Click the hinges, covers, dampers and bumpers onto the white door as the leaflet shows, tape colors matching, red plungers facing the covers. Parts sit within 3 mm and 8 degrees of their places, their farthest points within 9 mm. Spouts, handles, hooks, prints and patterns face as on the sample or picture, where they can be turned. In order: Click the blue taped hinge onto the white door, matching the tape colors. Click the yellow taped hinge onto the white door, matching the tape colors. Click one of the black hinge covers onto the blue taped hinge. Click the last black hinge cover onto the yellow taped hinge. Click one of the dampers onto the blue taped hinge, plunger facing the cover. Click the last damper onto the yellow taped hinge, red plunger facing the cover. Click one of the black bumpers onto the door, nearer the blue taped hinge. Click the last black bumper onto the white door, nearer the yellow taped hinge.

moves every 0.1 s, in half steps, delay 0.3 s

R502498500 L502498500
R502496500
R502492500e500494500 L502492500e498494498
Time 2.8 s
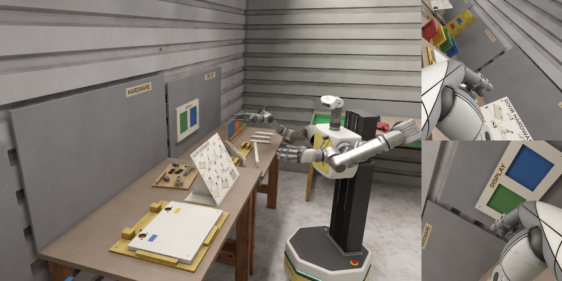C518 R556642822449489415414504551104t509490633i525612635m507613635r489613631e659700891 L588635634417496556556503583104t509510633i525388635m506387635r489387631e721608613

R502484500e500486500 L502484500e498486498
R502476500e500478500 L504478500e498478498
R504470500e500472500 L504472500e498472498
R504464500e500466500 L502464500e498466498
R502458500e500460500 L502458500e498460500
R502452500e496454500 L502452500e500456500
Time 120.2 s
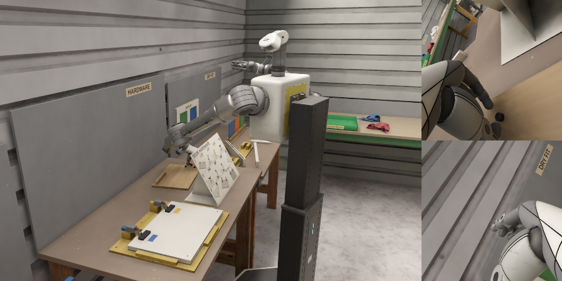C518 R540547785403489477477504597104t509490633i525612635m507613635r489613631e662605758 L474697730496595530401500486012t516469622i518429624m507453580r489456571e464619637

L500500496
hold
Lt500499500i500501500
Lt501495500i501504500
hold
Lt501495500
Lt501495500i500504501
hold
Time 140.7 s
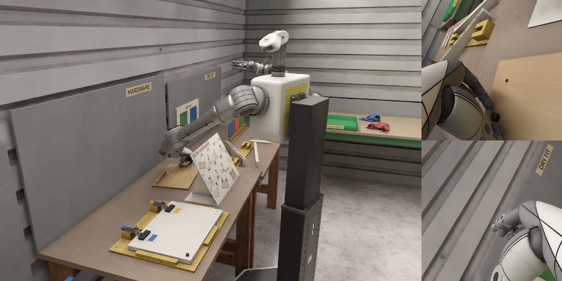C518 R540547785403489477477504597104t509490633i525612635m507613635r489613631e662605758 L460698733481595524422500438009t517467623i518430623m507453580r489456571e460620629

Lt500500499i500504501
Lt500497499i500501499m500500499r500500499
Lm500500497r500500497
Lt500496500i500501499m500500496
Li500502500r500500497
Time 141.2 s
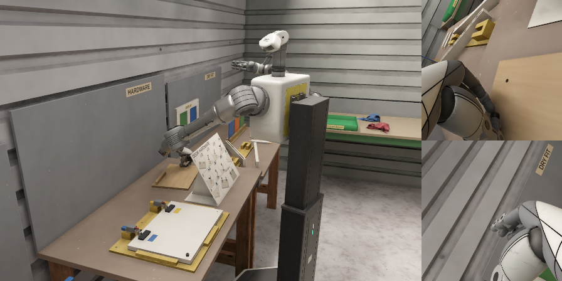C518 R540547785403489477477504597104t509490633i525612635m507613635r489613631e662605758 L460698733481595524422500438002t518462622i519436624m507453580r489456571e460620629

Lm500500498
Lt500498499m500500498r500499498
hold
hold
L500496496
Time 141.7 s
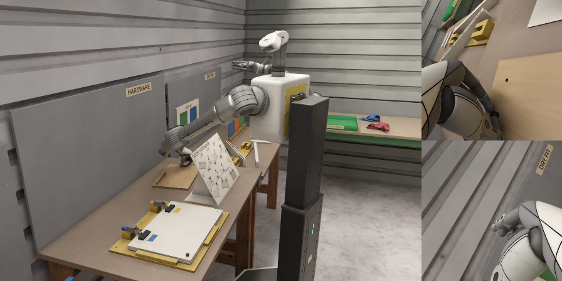C518 R540547785403489477477504597104t509490633i525612635m507613635r489613631e662605758 L460698733481595524422500438000t518461622i519436623m507453576r489456567e460620629

L500492496
L500486498
L497478496
L489466491502502500500
L468458478502504500500
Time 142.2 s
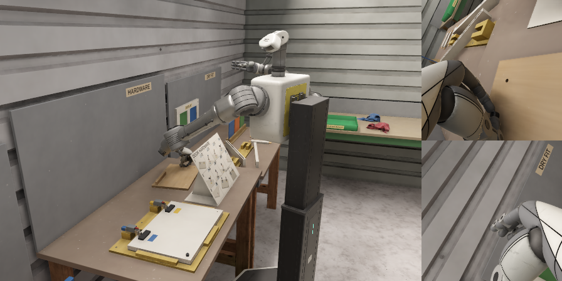C518 R540547785403489477477504597104t509490633i525612635m507613635r489613631e662605758 L460697733481595524422500438000t518461622i519436624m507453574r489455566e459619628

L442454461500506500500
L426454443500506500500
L426454431500508500500
L431454419500508502500
L440458410498508502500
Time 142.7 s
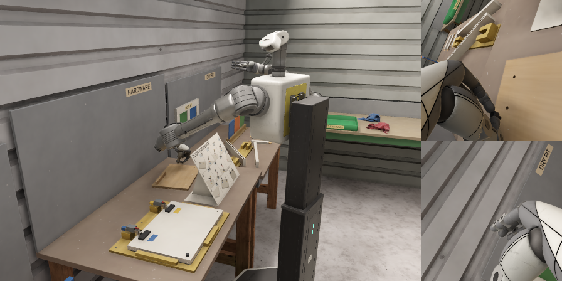C518 R540547785403489477477504597104t509490633i525612635m507613635r489613631e662605758 L452688728481595525420500440000t518461622i519436624m507453574r489455566e453614621

L451460402498506502500
L462464395498508502500
L471470390498508502500
L477472388496508503500
L487476388496508503500
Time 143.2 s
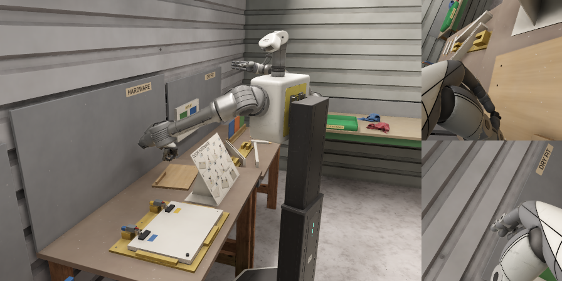C518 R540547785403489477477504597104t509490633i525612635m507613635r489613631e662605758 L436677706481595526416498446000t518461622i519436624m507453574r489455566e445606601

L496480385496508502500
L504484384496506502500
L510486384496506502500
L518488385496508502500
L524492386494508501500
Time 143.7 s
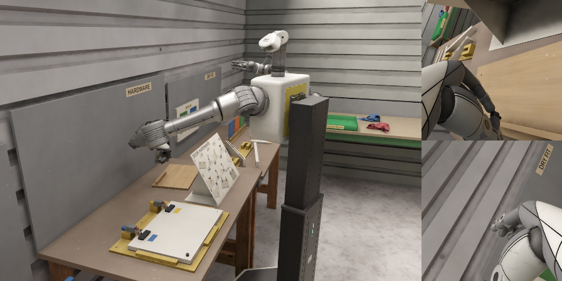C518 R540547785403489477477504597104t509490633i525612635m507613635r489613631e662605758 L432671677480595525413494452000t518461622i519436624m507453574r489455566e444598575

L530496387494508501500
L534498387496508502500
L539500390496508502500
L545502393494508499500
L551504395494508499500
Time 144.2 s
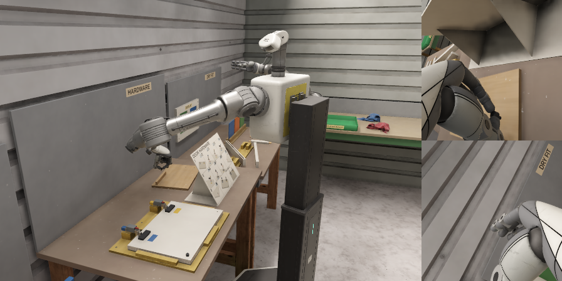C518 R540547785403489477477504597104t509490633i525612635m507613635r489613631e662605758 L437668648479595523410490458000t518461622i519436624m507453574r489455566e450589551

L557506398496508500500
L562508401496508498500
L566512405496508498500
L571514410498508498500
L576516417498508496500
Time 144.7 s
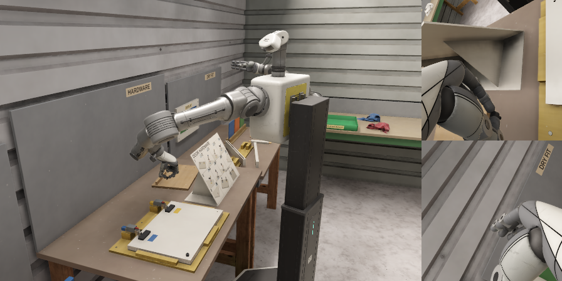C518 R540547785403489477477504597104t509490633i525612635m507613635r489613631e662605758 L449669621479596521407488464000t518461622i519436624m507453574r489455566e460577532

L582520423498508496500
L587522430500508496500
L594526439501508494500
L599528447503510492500
L602532460505510493500
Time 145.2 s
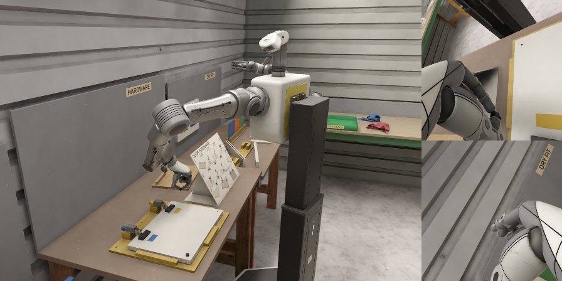C518 R540547785403489477477504597104t509490633i525612635m507613635r489613631e662605758 L469673599483596521405489471000t518461622i519436624m507453574r489455566e470566522

L604534472505510493500
L600534488507508491500
L589532499509508491500
L566530502507506491500
L540532503505504495500
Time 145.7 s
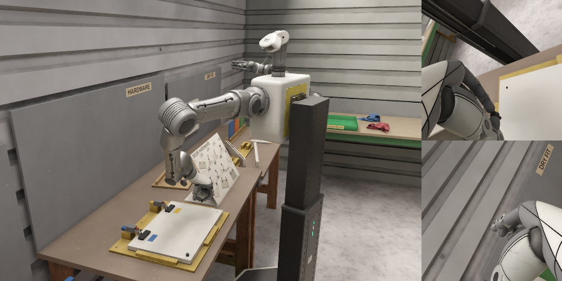C518 R540547785403489477477504597104t509490633i525612635m507613635r489613631e661605758 L495682588491596525402496479000t518461622i519436624m507453574r489455566e474570518

L518526500
hold
hold
Lt499498500
Lt499498500
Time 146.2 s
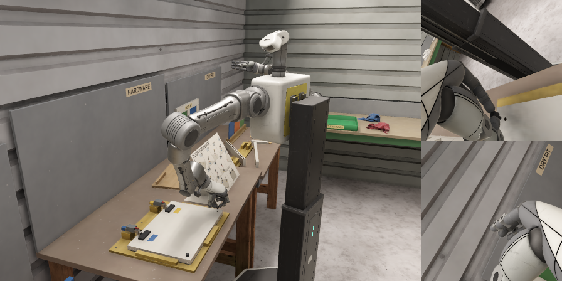C518 R540547785403489477477504597104t509490633i525612635m507613635r489613631e661605758 L507689589496595530402502483000t518461622i519436624m507453574r489455566e476579517

Lt499497499
L500500500t499497499
Lt499497499
Lt499497499i501503499
Lt499498499
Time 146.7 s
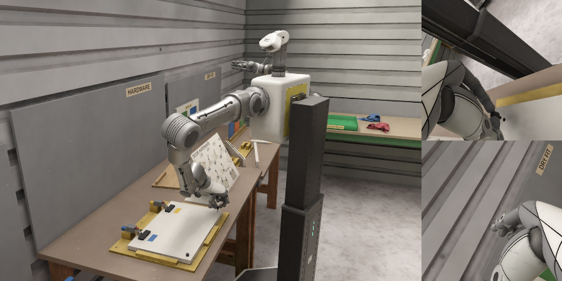C518 R540547785403489477477504597104t509490633i525612635m507613635r489613631e661605758 L507689589496595530402502483000t518460622i519436624m507453574r489455566e476578517

Lt499498499
Lt499497499
L500500500500502498500t499497499
L498504500501504488500t499497499
L498506502502506480500t499497500
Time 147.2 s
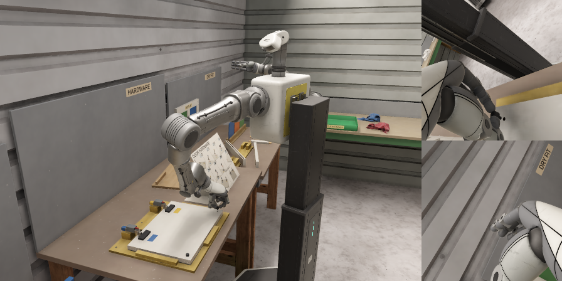C518 R540547785403489477477504597104t509490633i525612635m507613635r489613631e661605758 L507689589496595530402502483000t518460622i519436624m507453574r489455566e476579517

L500508502502504484500t499497500
L500508500t499497499
L500510498t499497499
L502508498t499498499
Lt499498499
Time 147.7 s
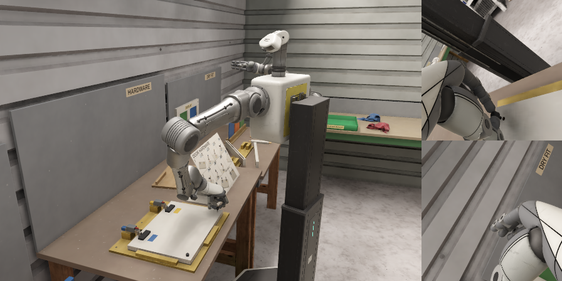C518 R540547785403489477477504597104t509490633i525612635m507613635r489613631e661605758 L507691590507595531402512486000t518460623i519436624m507453574r489455566e475583518

Lt499498499
L502500498t499497499
Lt499497499
Lt499497499
Lt499497499
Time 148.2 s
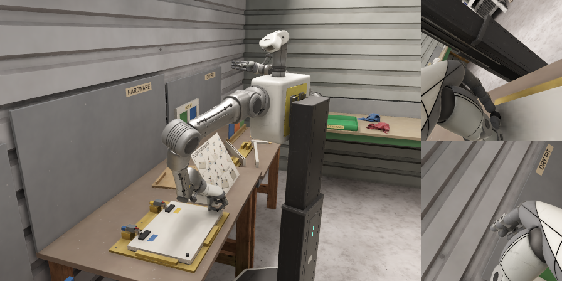C518 R540547785403489477477504597104t509490633i525612635m507613635r489613631e661605758 L507692590507595531402512486000t518460622i519436624m507453574r489455566e476584518

L500500498t499497499
L500504498t499498499
L502506498t499498499
Lt499497499i500502499
hold
hold
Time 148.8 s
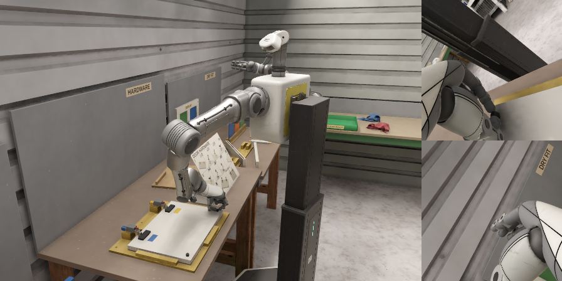C518 R540547785403489477477504597104t509490633i525612635m507613635r489613631e661605758 L507693590507595531402512486000t518460622i519436624m507453574r489455566e476585518

Lt500498500i500501500
Lt500500499i501500500
Lt500501500i500499500
hold
Lt500501500i500499500
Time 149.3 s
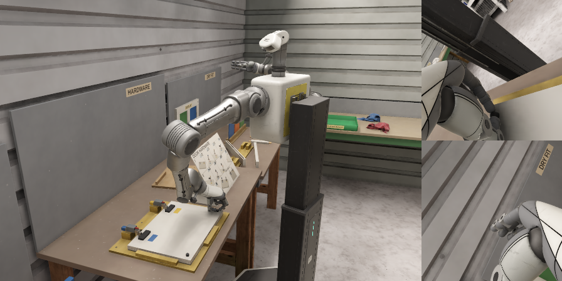C518 R540547785403489477477504597104t509490633i525612635m507613635r489613631e661605758 L507693590507595531402512486000t518461622i519436624m507453574r489455566e476585518

L500498500t500501500i500498500
Lt499506500i499495500
Lt499507500i499495500m500500503r500501502
L502500498t499505500m500500504r500501504
Lm500500504r500501504
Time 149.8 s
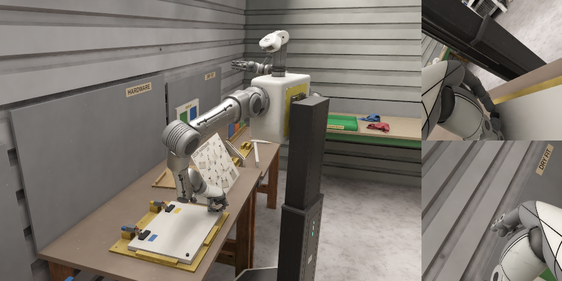C518 R540547785403489477477504597104t509490633i525612635m507613635r489613631e661605758 L507693590507595531402512486004t517463622i519434624m507453574r489455566e476585518

Lm500500503
hold
Lr500500501
hold
L500494498
L500486498
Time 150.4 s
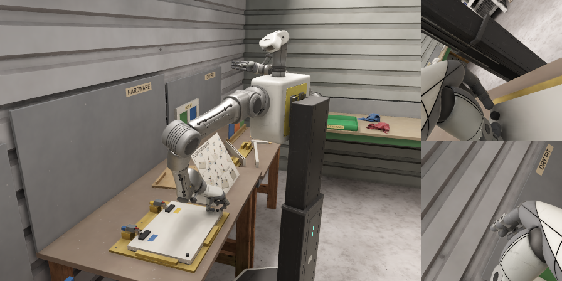C518 R540547785403489477477504597104t509490633i525612635m507613635r489613631e661605758 L507693590507595531402512486011t517469622i518429624m507453580r489457571e476585518

L498482500
L494484499
L490490499
L484496498
L484504498
L490510499
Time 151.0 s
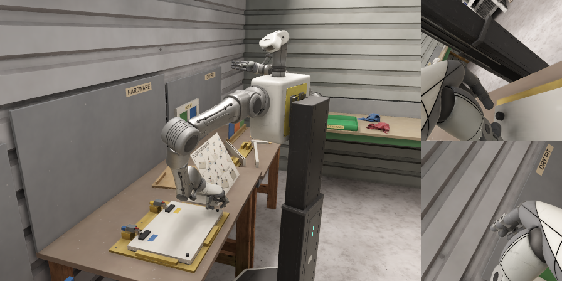C518 R540547785403489477477504597104t509490633i525612635m507613635r489613631e661605758 L506690590507595531402512486012t517469622i518429624m507453580r489457571e475582518

L498512500
L502510500
L502510498
L500512498i499500501
L500514498i499499502
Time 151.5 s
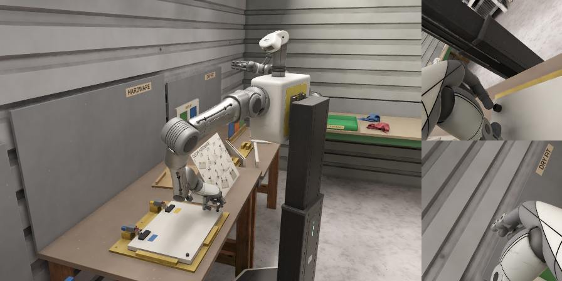C518 R540547785403489477477504597104t509490633i525612635m507613635r489613631e661605758 L503691590507595531402512486011t517469622i518430623m507453580r489457571e475583518

L498516498
L498520496i499498504
L498522496500500502500
Li499497505
hold
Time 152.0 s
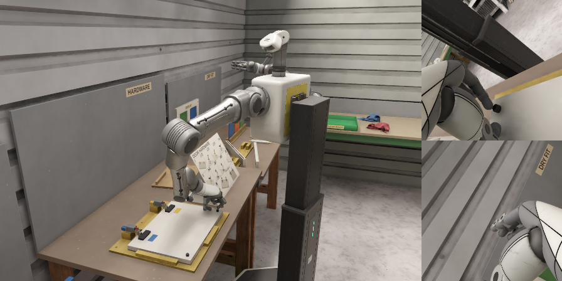C518 R540547785403489477477504597104t509490633i525612635m507613635r489613631e661605758 L504692590508595531402513486011t517469622i518431621m507453580r489457571e475584518

L497520496i498495506
Li498495507
Li498494507
L498516496t499505500i497488507
L498506496t499508500i497482507
L498498496t498511500i496477506
L502494498t498511503i496471506
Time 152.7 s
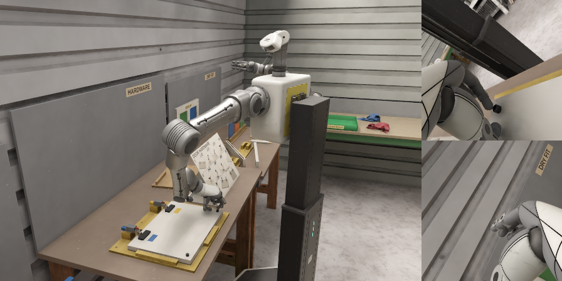C518 R540547785403489477477504597104t509490633i525612635m507613635r489613631e661605758 L504692590509595531402514486011t516469622i518432621m507453580r489457571e475584518

L504480500t498510505i500486503
L504462500t498508505i501501502
L500454504495498505500t499504502i501507500
L493456511486492512500t500502501i501506500
L482452518481486520500t500500501
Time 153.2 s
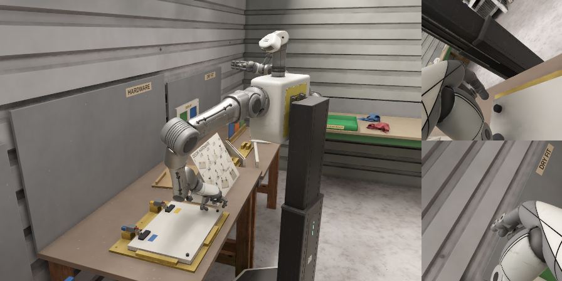C518 R540547785403489477477504597104t509490633i525612635m507613635r489613631e661605759 L503689590507595531402512486041t513485626i515403629m507453580r489457571e475580518

L473440523481482524500t500500501
L461428520481480522500t500499500i500501500
L452422514484476518500
L441422501486474516500
L433428484488476513500t500501500
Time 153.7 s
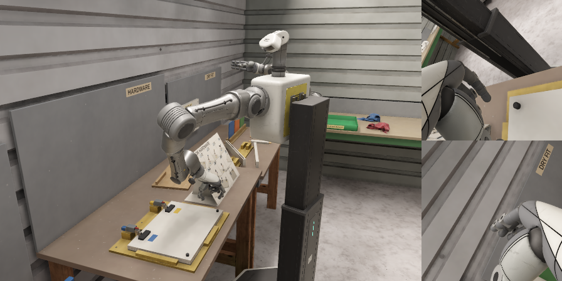C518 R540547785403489477477504597104t509490633i525612635m507613635r489613631e661605759 L498676593490598518403495475039t513487629i516411630m507453580r489457571e471565520

L430438463491476509500
L432452444491476507500
L441466424491476507500
L454480410491476507500
L469488408491476507500
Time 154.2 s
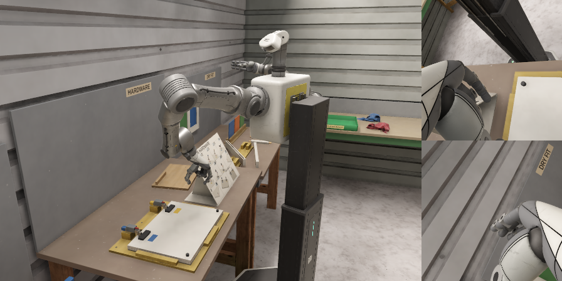C518 R540547785403489477477504597104t509490633i525612635m507613635r489613631e661605758 L481657589476597503412480456039t513487628i516411630m507453580r489457571e477540522

L484496413491480509500e536452502
L496498429493484509500
L504498448495488507500
L506498466495494505500
hold
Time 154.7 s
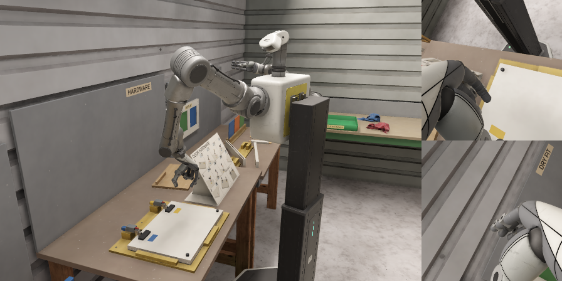C518 R540547785403489477477504597104t509490633i525612635m507613635r489613631e661605759 L472653567471595490424471442039t513487628i516411630m507453580r489457571e487524523

hold
hold
L502500498
hold
hold
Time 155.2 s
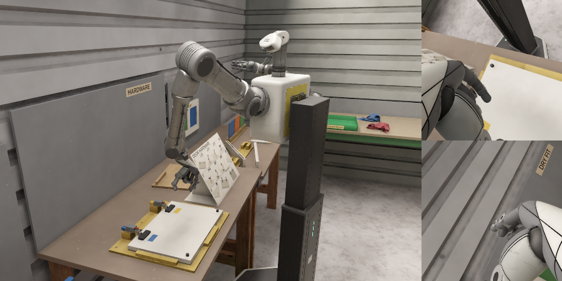C518 R540547785403489477477504597104t509490633i525612635m507613635r489613631e661605759 L472653562469594486427467440039t513487628i516411630m507453580r489457571e488522523

L504500498
hold
L502500498
hold
L502500498500498500500
hold
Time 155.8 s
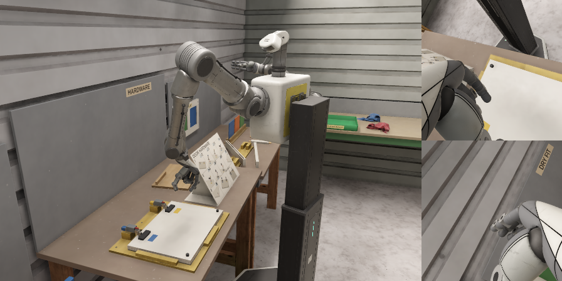C518 R540547785403489477477504597104t509490633i525612635m507613635r489613631e661605759 L472653562469594486427467440039t513487628i516411630m507453580r489457571e488522523

hold
hold
hold
hold
hold
hold
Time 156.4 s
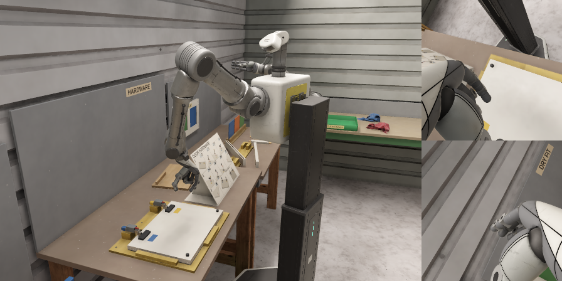C518 R540547785403489477477504597104t509490633i525612635m507613635r489613631e661605759 L472653562469594486428467439039t513487628i516411630m507453580r489457571e488522523

hold
hold
hold
hold
hold
